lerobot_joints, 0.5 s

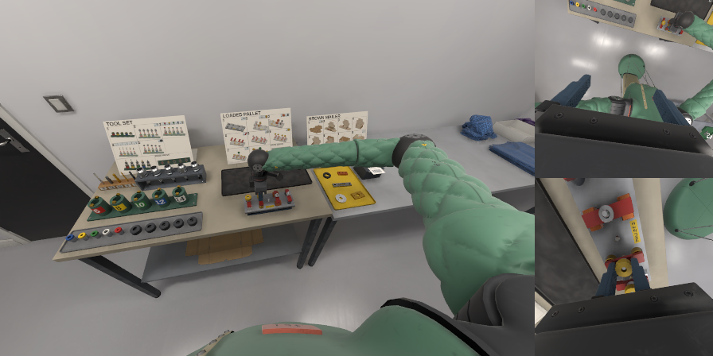R joints 73 37 -95 111 -108 81 -10, 666 -74 92, 0 0 -100, -100 7 0, 26. L joints 161 54 -105 112 -34 113 -116, 419 263 870, 0 0 -100, 0 -100 0, 110. Torso joints 829. Base. Head -10 45. Camera 142 -13 740, 69 -12 -71, -17 -98 0
{"right_j1.pos": 73.5, "right_j2.pos": 37.4, "right_j3.pos": -95.2, "right_j4.pos": 111.1, "right_j5.pos": -108.4, "right_j6.pos": 80.5, "right_j7.pos": -10.4, "right_grip.pos": 23, "left_j1.pos": 161.1, "left_j2.pos": 53.6, "left_j3.pos": -105.4, "left_j4.pos": 111.7, "left_j5.pos": -34.5, "left_j6.pos": 112.8, "left_j7.pos": -115.7, "left_grip.pos": 100, "t1.pos": 829.1, "forward.pos": 0.0, "left.pos": 0.0, "turn_left.pos": 0.0, "pan.pos": -10.0, "tilt.pos": 44.9}

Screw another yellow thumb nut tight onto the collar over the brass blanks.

{"right_j1.pos": 68.3, "right_j2.pos": 37.4, "right_j3.pos": -89.0, "right_j4.pos": 111.1, "right_j5.pos": -110.9, "right_j6.pos": 84.8, "right_j7.pos": 51.1, "right_grip.pos": 0, "left_j1.pos": 161.1, "left_j2.pos": 53.5, "left_j3.pos": -105.4, "left_j4.pos": 111.6, "left_j5.pos": -34.5, "left_j6.pos": 112.8, "left_j7.pos": -115.7, "left_grip.pos": 100, "t1.pos": 828.8, "forward.pos": 0.0, "left.pos": 0.1, "turn_left.pos": 0.0, "pan.pos": -10.0, "tilt.pos": 44.9}
